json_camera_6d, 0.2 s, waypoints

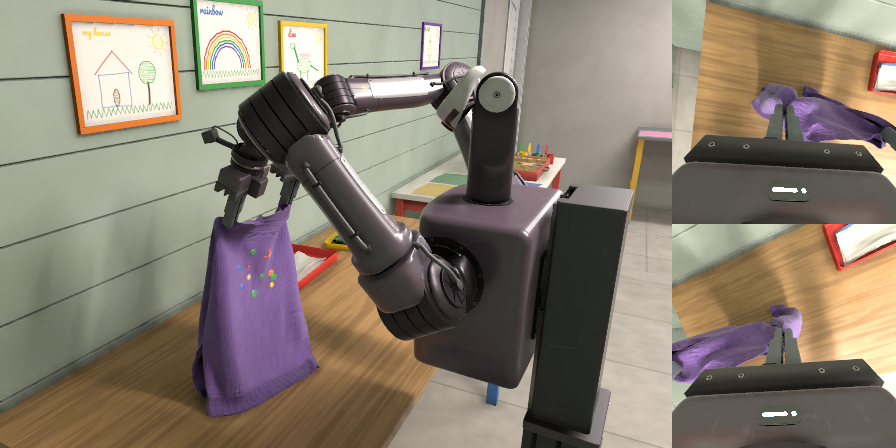R -114 -48 1233, -32 82 47, 68 -15 72, 2. L -209 -10 1079, -34 81 47, 39 -33 86, 4. Base. Camera 1486, 0 -95 -31
{"right": {"position": [-0.114, -0.048, 1.233], "rotation": [-0.662, -0.550, 0.510, 0.679, -0.150, 0.719], "gripper": 0.002}, "left": {"position": [-0.209, -0.010, 1.079], "rotation": [-0.855, -0.478, 0.202, 0.388, -0.331, 0.860], "gripper": 0.004}, "base": [0.000, 0.000, 0.000]}

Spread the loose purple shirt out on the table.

{"right": {"position": [-0.116, -0.068, 1.228], "rotation": [-0.718, -0.558, 0.416, 0.605, -0.205, 0.770], "gripper": 0.000}, "left": {"position": [-0.213, -0.027, 1.076], "rotation": [-0.808, -0.528, 0.261, 0.461, -0.289, 0.839], "gripper": 0.006}, "base": [0.000, 0.000, -0.001]}
